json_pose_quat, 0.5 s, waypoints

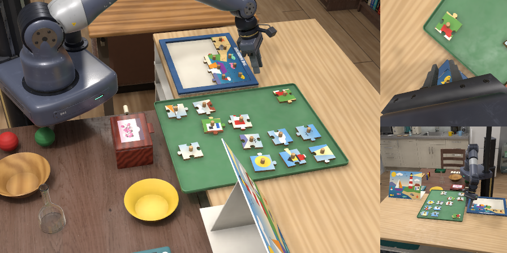R 335 617 75, 29 17 -94, 50 -86 0, 30. Base. Camera 1191 -486 1011, -55 51 -66, 66 75 3
{"arm": {"position": [0.335, 0.617, 0.075], "rotation": [0.046, -0.951, -0.257, -0.165], "gripper": 0.030}, "base": [0.000, 0.000, 0.000]}

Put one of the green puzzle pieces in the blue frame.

{"arm": {"position": [0.431, 0.628, 0.056], "rotation": [0.079, -0.923, -0.282, -0.249]}}
